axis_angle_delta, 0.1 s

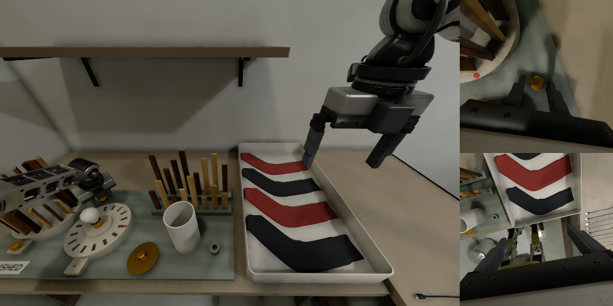R 353 -197 375, 0 0 -100, 0 -100 0, 110. L 523 531 29, 19 29 -94, 83 -56 0, 40. Base. Camera 128 2 547, 82 2 -58, 2 -100 0

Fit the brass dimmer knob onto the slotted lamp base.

left gripper: 0.0
base: 0.0 0.0 0.0
